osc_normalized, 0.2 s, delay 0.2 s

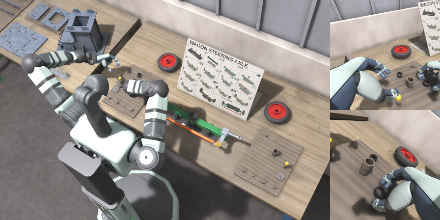R 456 159 15, 0 27 -96, 100 -1 0, 36, tips 13 15 104, 20 64 105, 5 63 105, -8 34 56. L 450 308 132, -1 -64 -77, -100 0 1, 36, tips 13 -15 104, 20 -63 106, 5 -64 105, -9 -33 55. Base. Camera -335 -747 1743, 37 36 -86, 54 -83 -11

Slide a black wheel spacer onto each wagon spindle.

[0.000, 0.000, 0.000, 0.000, 0.000, 0.000, 0.42, 0.001, 0.009, 0.000, 0.000, -0.015, 0.000, 0.000, -0.017, 0.000, 0.000, 0.000, 0.000, 0.000, 0.000, 0.000, 0.000, 0.000, 0.000, 0.12, 0.000, 0.000, 0.000, 0.000, 0.000, 0.000, 0.000, 0.000, 0.000, 0.000, 0.000, 0.000, 0.000, 0.000, 0.000]
